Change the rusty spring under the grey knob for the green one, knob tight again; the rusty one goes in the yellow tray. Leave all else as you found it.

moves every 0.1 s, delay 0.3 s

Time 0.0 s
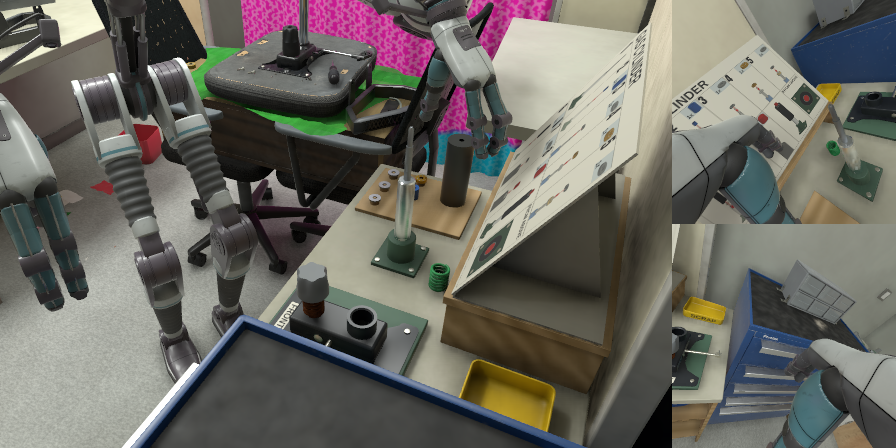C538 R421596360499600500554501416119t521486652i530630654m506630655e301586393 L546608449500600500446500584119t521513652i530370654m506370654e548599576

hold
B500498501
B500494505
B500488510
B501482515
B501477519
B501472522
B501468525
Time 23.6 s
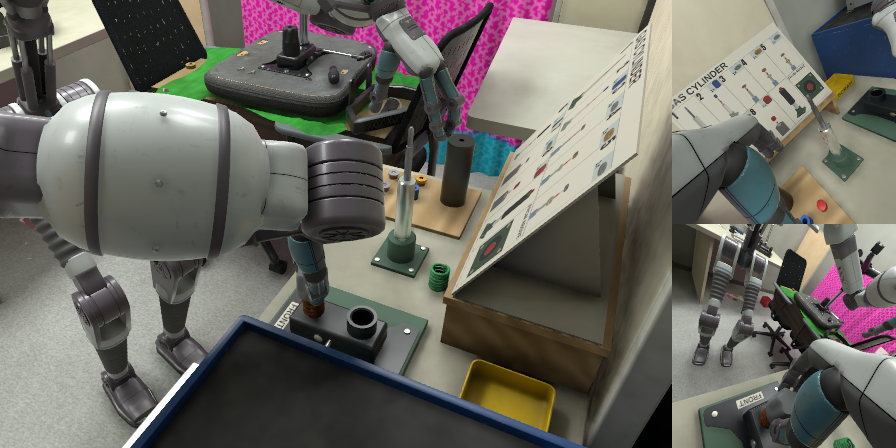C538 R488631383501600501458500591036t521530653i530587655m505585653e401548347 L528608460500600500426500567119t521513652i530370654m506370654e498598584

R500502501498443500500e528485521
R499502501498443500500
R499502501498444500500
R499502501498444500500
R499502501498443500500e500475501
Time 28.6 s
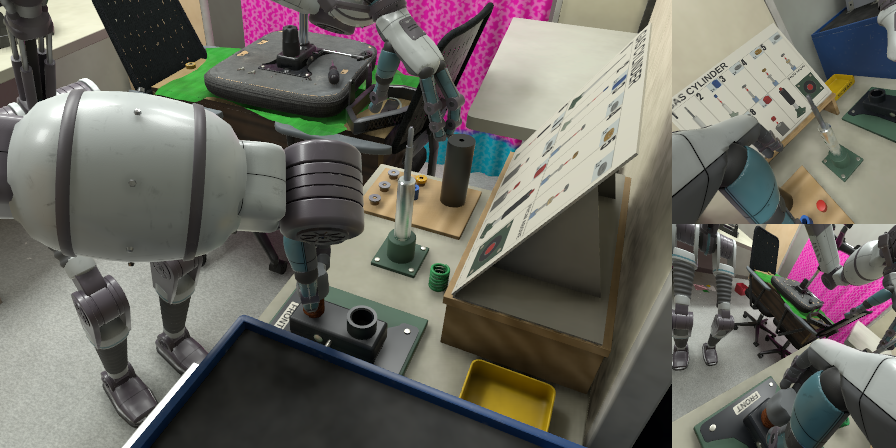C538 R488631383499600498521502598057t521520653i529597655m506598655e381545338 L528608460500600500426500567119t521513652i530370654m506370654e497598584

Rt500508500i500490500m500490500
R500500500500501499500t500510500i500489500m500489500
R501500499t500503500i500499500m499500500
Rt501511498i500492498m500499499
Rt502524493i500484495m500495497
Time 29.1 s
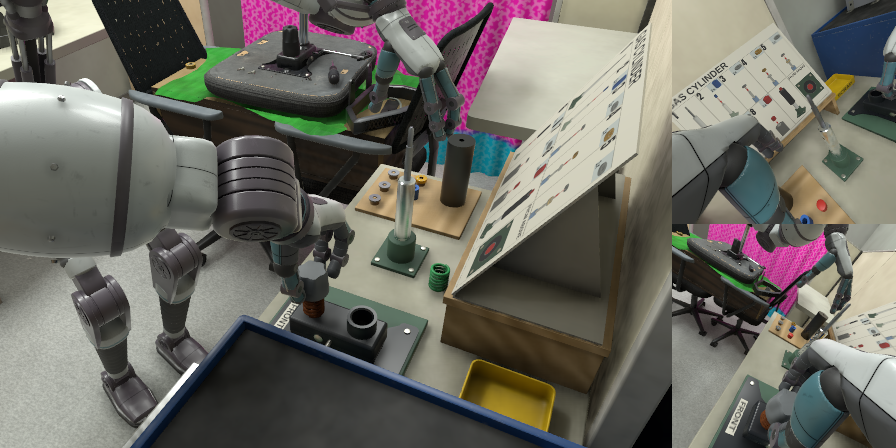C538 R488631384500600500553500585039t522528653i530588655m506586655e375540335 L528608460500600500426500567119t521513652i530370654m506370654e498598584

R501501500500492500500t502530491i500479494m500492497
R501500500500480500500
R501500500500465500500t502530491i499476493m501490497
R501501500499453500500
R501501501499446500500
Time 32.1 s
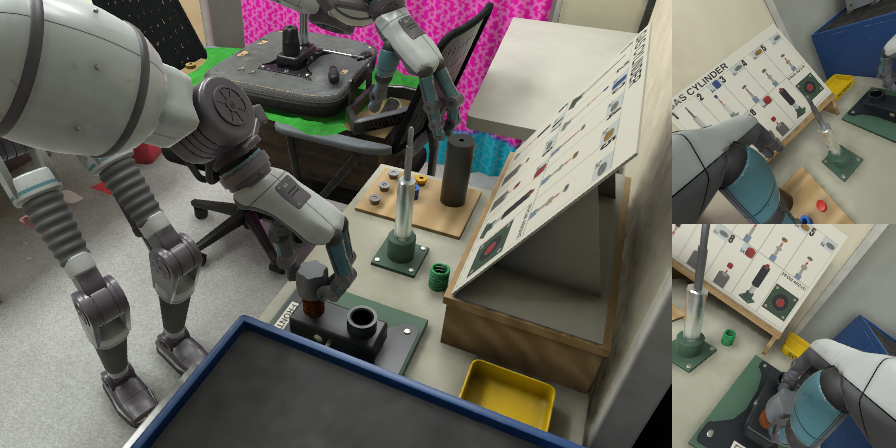C538 R488630383499600499597501474036t522530653i530587655m505585654e381510341 L528608460500600500426500567119t521513652i530370654m506370654e498598584

R500501500501502500500t499500500i500501500m500502500e491518492
R500500500501511500500t500499500i500501500m500502500e488530489
R499501500501523500500t500495500i500505500m500505500
R499500499500536500500t500491499i499510499m500509500
R501499500500546500500t500490500i499514499m500511500
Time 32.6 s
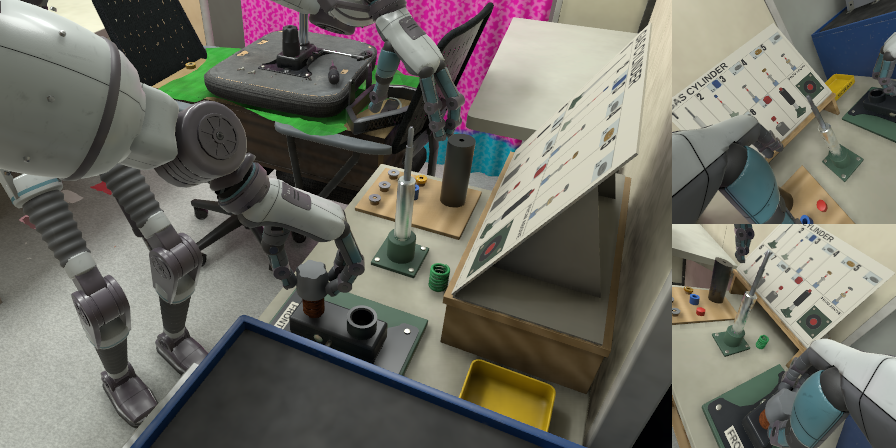C538 R489631383500600500600500496041t522527653i530589655m505587654e376517338 L528608460500600500426500567119t521513652i530370654m506370654e498598584

R501500501500553500500i500508500e535518511
R501501501499556500500i500502500
R501500501498557501500t500499500m501502500
R500502502499557502500i500498500e552512525
R501501501499557502500e551508528
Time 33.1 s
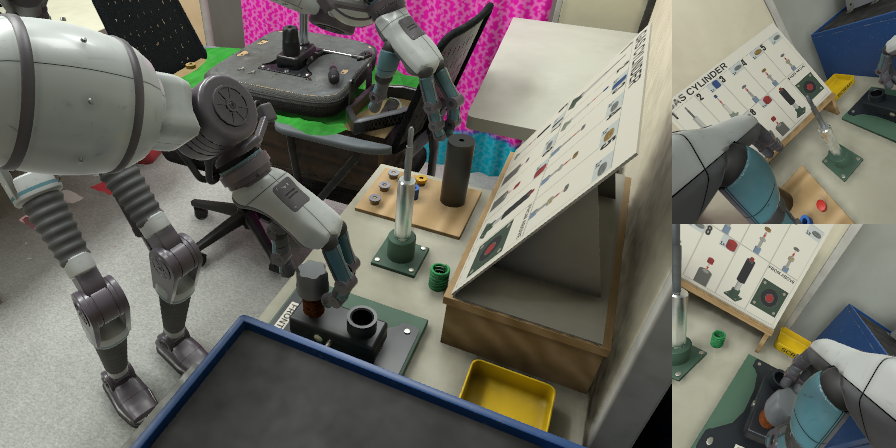C538 R488631383500600502572501430063t522517653i530602654m505598654e386529340 L528608460500600500426500567119t521513652i530370654m506370654e498598584

R501500501499557502500e546509528
R501500501499556502500e541500528
R500500501499556502500e537492528
R501500501499557502500e529501523
R501499501500557502500
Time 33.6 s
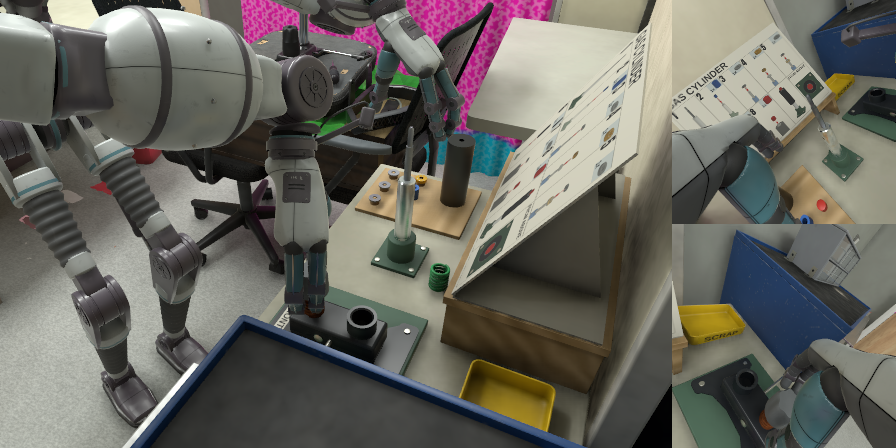C538 R488631383501600501477502403063t522516653i530600654m506600654e408534352 L528608460500600500426500567119t521513652i530370654m506370654e498598584

R500500500501557501500e512516509
R500500499501557501500
R501499500501557501500e498515498
R500501500501557501500
R501500499501557501500
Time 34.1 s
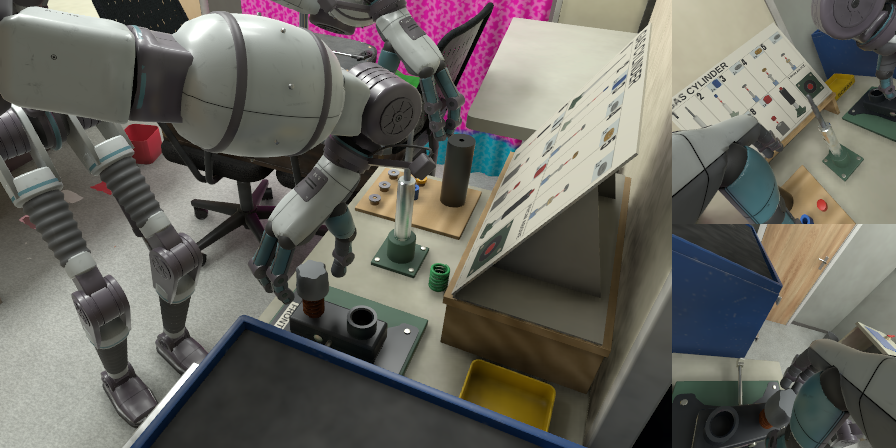C538 R488631383501600500405501470063t522516653i530600654m506600654e417539359 L528608460500600500426500567119t521513652i530370654m506370654e498598584

R500500499501558500500
R500499499501558500500e467508476
R500499499501557500500t500501500
R501498499501557499500t500505500i500497500m500499500
R500499500502557499500t500502500i500498500
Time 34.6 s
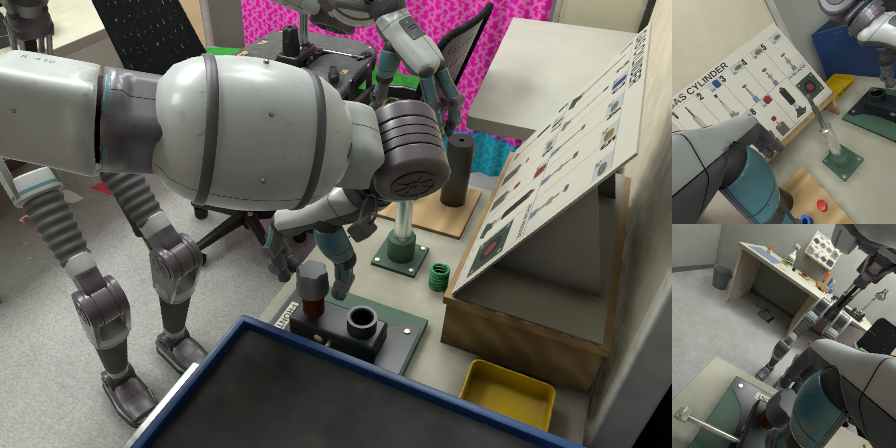C538 R488631383500600499426501567063t522516653i530600654m506600654e406547351 L528608460500600500426500567119t521513652i530370654m506370654e498598584

R500498500502557499500t500504500i500495500m500496500e445493473
R500499500502552498500t500504500i500495500m500496500
R501498500501544498500i500495500m500495500
R500499501501530498500t499506500i500494500m500494500
R501499501501516498500t499508500i500492500m500492500
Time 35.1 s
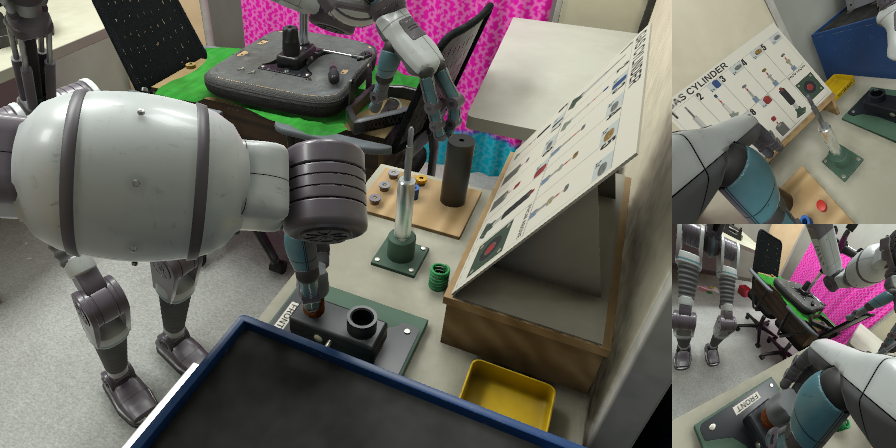C538 R488631383499600499527502596055t522520653i530595654m506597654e382544338 L528608460500600500426500567119t521513652i530370654m506370654e498598584

R501500500501506499500t500510500i500490500m500490500
Rt500510500i500490500m500489500
Rt501506499i500495499m499500500
Rt502518495i500488496m500499498
Rt503530491i499481494m500495497
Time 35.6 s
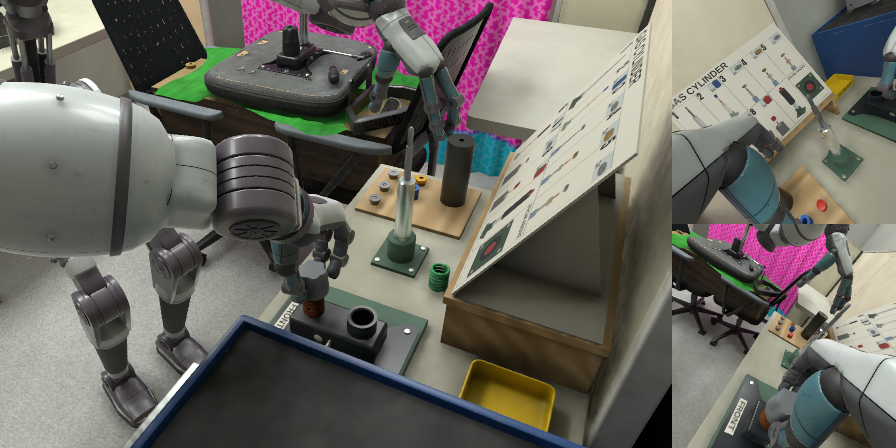C538 R488631383500600500553500585039t521528653i530588655m506586654e375541335 L528608461500600500426500567119t521513652i530370654m506370654e498598584

R500499500500495500500t502525493i499483495m500495498 Lt500497501i500503501m500504500
R500498500500487500500t502526493i499480495m500492498 Lt500493501i500507501m500507500
R501498500500473500500t502529492i499477494m501491498 Lt500490501i500510501m500510500
R501498500500458500500t503530491i499476494 Lt500489500i500511500m500511500
R501498500499449500500e546509520 Lt500490500i500510500m500511500
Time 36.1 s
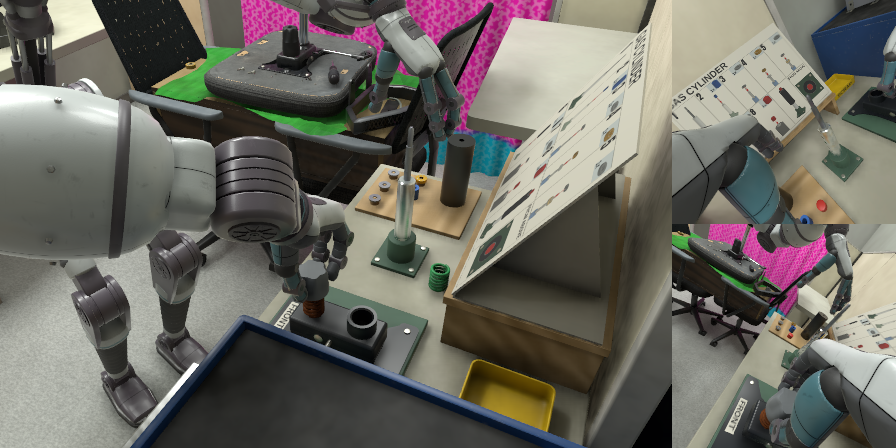C538 R488631383500600500546500589036t521530653i530588654m505586653e376542336 L528608460500600500426500567117t522511653i530374655m506373654e498598584

R501499501499447500500 Lt500490500i500510500m500511500
R501499501499446500500 Lt500489500i500510500m500511500
R500499501499446501500 Lt500488500i500511500m500511500
R500499501498446501500e545491528 Lt500488500i500511500m500511500
R500500501498446500500 Lt500489500i500511500m500511500
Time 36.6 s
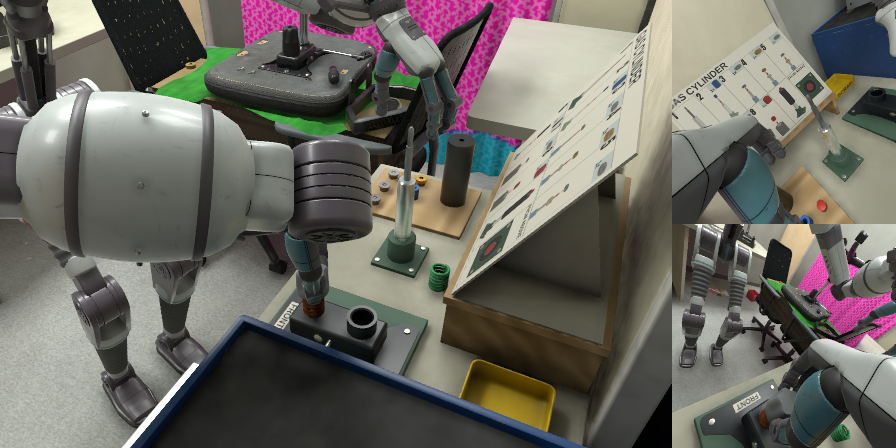C538 R488630383501600501471500596036t522530653i530587655m506585654e397548345 L528608460500600500426500567087t522496653i530389655m506389654e498598584

R500500501498445500500 Lt500490500i500511500m500511500
R499500501498445500500 Lt500492500i500505500m500505500
R499500501497446500500e517481514 Lt500498500i500504500m500504500
R499500501497446500500t501532490 Lt500498500
R499500501498446500500 Lt500500499i500503500
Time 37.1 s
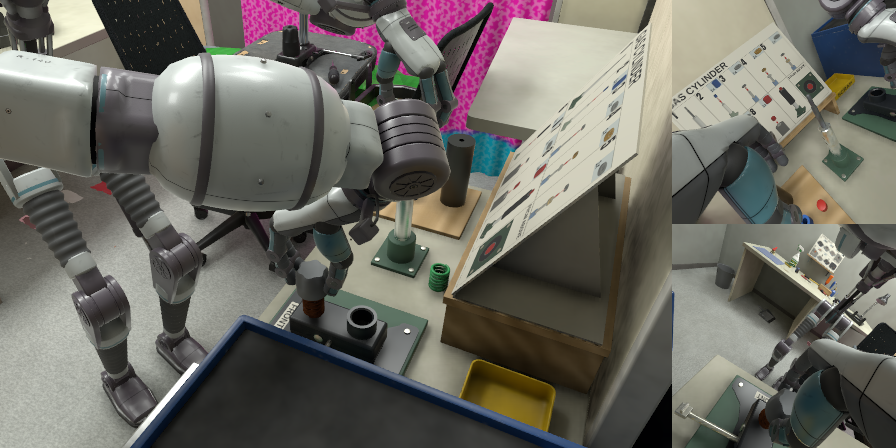C538 R489630383501600502404500529036t522529653i530587655m506584654e414544357 L528608460500600500426500567053t522479653i530406655m506406654e498598584

R499500500499446499500 Lt500494499i500505499m500503499
R499500500499446499500e492474495 Lt499500500i500501500m500501500
R499500500499445499500 Lt500500501i500498500
R499500500499445499500 Li500497500
R499500500500446499500e476473485 Lm500499500
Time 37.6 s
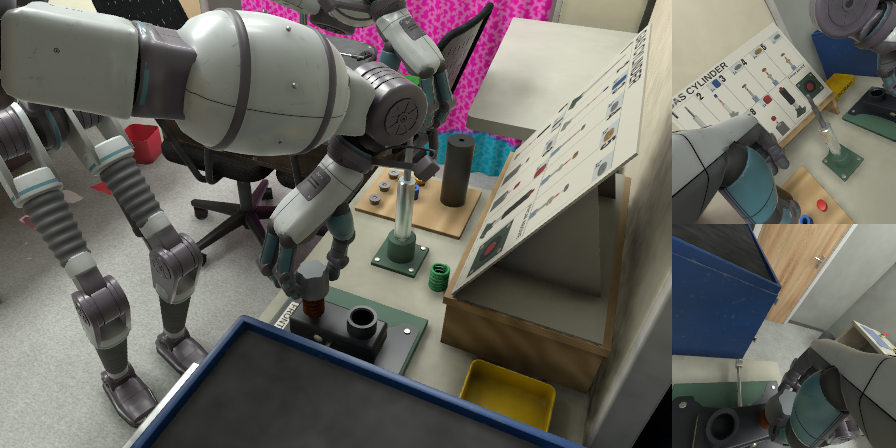C538 R489630383500600501422500437036t522529653i530587655m506584654e416533358 L528608460500600500426500567044t522475653i530411654m506409654e498598584

R499500500500446499500
R498500500500446499500
R498500500500446499500
R499500499501446499500e454484476
R499500500501445499500
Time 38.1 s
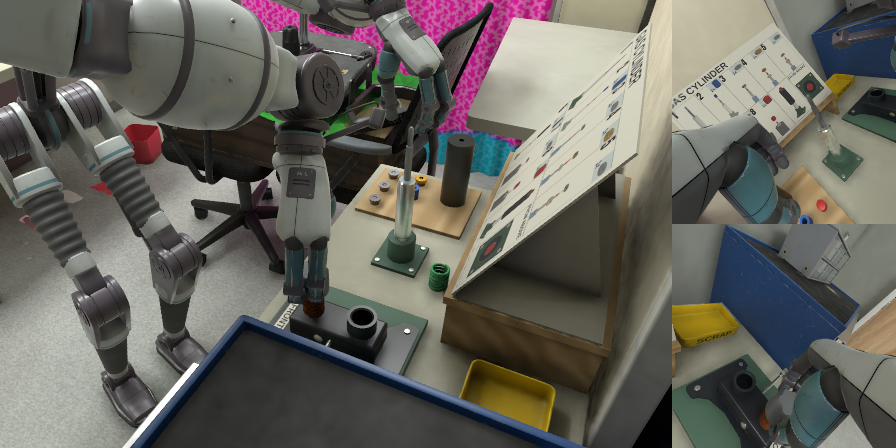C538 R489630383499600499519500402036t521530653i530587655m506584654e404520351 L528608461500600500426500567047t521476654i530408654m506408654e498598584

R499500500501445499500e454488480
R499500500501449499500e455498480
R499500499502454499500
R499500499502462499500e477497492
R499498500501472499500e486495496
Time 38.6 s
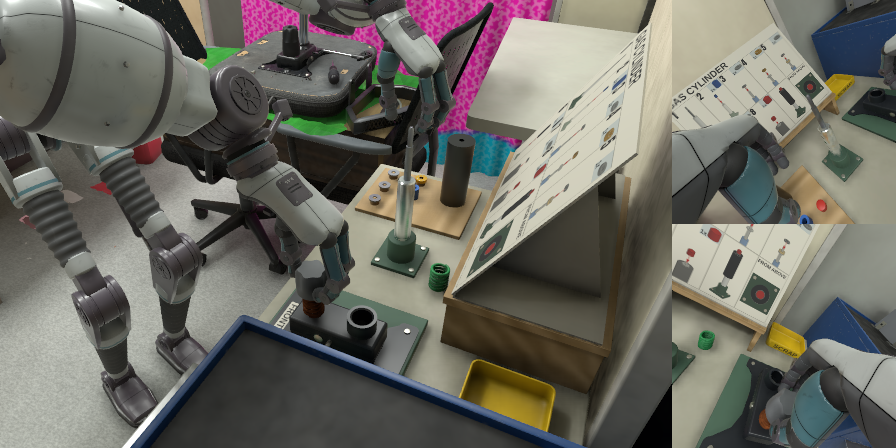C538 R489630383498600498588501452036t521530653i530587655m506585654e383514341 L528608460500600500426500567047t521476654i530408654m506408654e498598584

R500497500501483499500e491500497
R500496500501492499500
R500495499t502528492i500479494m500493498e493502497
Rt501521495i500484496m500496499
hold
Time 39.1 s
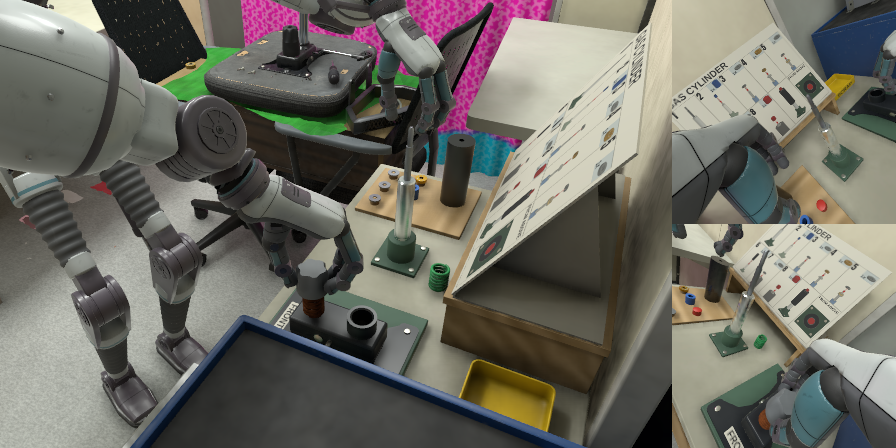C538 R488630384500600499600500503036t521530653i530587655m506585654e376513339 L528609460500600500426500567047t521476654i530408654m506408654e498599584

hold
R500491500m501495498e494500498
R500480500e490500497 L499500499
R499465498500501500500e486487499 L491500493500499500500
R498456495500502500500t503522494e486474503 L481501484500497500500
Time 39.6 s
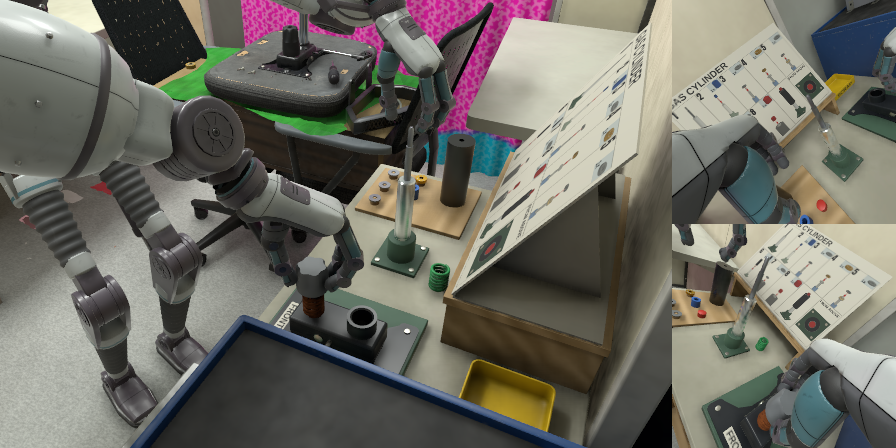C538 R488627383500600500600500503036t520529653i530587655m506585654e374514338 L528608460500600500426500567047t521476654i530408654m506408654e498598584

R496453485500504500500t503524494i499483495m500494498e478471502 L469503474500491500500
R494455474500506500500t504527493i499480495m500493498e472488497 L462503466500485500500
R492466469501507500500t504530491i499478493m500492497e470498494 L463502466501482500500
R492477469501507500500t504531490i499477493m500491497 L469501469501482500500
R493482471500506500500 L473501472501482500500e507513443
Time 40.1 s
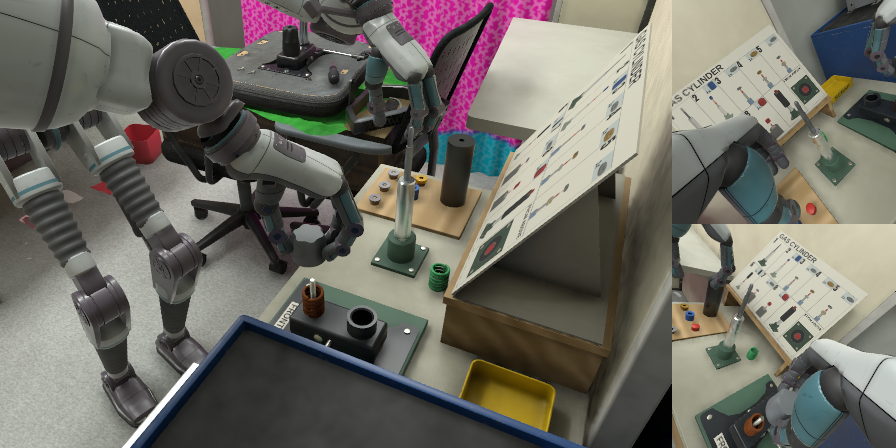C538 R487608379500600499600500499036t520530653i531587655m506585654e363505337 L519609453500600499420500561047t521476654i530408654m506408654e500607569

R495485477500505501500t505531490 L478501476500484500500e522484460
R496490482500504501500 L485500481500488499500e535457479
R496494484499504500500 L490501486501490500500e538445487
R496495484499504500500 L490501486500491501500e534444485
R496495484500503500500 L490501485500491501500e529446481
